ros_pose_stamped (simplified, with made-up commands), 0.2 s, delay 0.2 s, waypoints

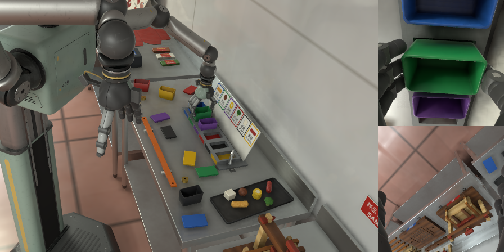R 456 -310 549, 0 0 -100, 0 100 0, 126, tips 0 -75 145, 23 74 147, 0 74 147, -23 74 147. L 451 598 72, 0 0 -100, 78 62 0, 81, tips 0 52 145, 23 -46 147, 0 -46 147, -23 -46 147. Base. Camera 797 -956 1101, -20 79 -58, 94 32 11
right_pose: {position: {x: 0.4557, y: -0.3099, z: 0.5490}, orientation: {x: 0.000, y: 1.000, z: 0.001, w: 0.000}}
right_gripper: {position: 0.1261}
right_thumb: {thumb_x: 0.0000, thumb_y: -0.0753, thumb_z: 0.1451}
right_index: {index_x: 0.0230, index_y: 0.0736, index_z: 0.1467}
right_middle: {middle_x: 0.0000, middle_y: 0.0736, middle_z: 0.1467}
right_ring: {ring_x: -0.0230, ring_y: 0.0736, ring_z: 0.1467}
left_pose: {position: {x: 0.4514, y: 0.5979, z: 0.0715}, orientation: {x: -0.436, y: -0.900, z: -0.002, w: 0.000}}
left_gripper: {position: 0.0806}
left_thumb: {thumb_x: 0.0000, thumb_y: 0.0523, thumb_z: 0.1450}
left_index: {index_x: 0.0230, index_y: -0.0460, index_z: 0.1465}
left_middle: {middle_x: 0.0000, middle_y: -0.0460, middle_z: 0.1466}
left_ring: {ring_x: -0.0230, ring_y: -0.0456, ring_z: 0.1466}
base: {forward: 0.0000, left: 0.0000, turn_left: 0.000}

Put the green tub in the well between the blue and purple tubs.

right_pose: {position: {x: 0.4556, y: -0.3097, z: 0.5490}, orientation: {x: 0.000, y: 1.000, z: 0.001, w: 0.001}}
left_pose: {position: {x: 0.4518, y: 0.5968, z: 0.0613}, orientation: {x: -0.429, y: -0.903, z: -0.004, w: -0.001}}
left_gripper: {position: 0.0666}
left_thumb: {thumb_x: 0.0000, thumb_y: 0.0413, thumb_z: 0.1451}
left_index: {index_x: 0.0230, index_y: -0.0395, index_z: 0.1464}
left_middle: {middle_x: 0.0000, middle_y: -0.0394, middle_z: 0.1464}
left_ring: {ring_x: -0.0230, ring_y: -0.0393, ring_z: 0.1465}
base: {forward: 0.0001, left: -0.0004, turn_left: -0.001}
